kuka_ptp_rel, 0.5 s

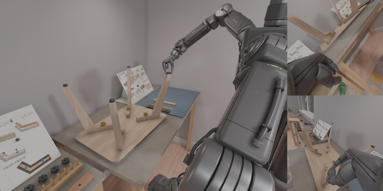R joints -41 134 8 98 10 33 123, 509 -263 349, -22 38 -90, 87 50 0, 14, tips 14 16 105, 13 49 106, 6 37 54, -9 36 48, -18 34 44. L joints 26 69 -101 106 -56 -40 124, 303 285 11, 19 -5 -98, -93 29 -20, 13, tips 13 -27 104, 17 -52 106, 3 -52 105, -11 -52 102, -23 -54 92. Torso joints 850. Base. Camera 142 670 605, 47 -79 -39, -86 -51 -1

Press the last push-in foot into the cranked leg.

R: PTP_REL {A1 0.35, A2 0.04, A3 -0.21, A4 0.01, A5 -0.03, A6 0.22, A7 0.13}
R: GRIP(19.9)
R: SET_thumb({thumb_x -1.8, thumb_y 1.7, thumb_z 0.0})
R: SET_index({index_x -0.9, index_y 10.0, index_z -0.8})
R: SET_middle({middle_x 0.0, middle_y -0.8, middle_z 7.6})
R: SET_ring({ring_x 0.1, ring_y -1.1, ring_z 4.3})
R: SET_little({little_x -0.3, little_y -0.9, little_z 4.0})
L: GRIP(12.8)
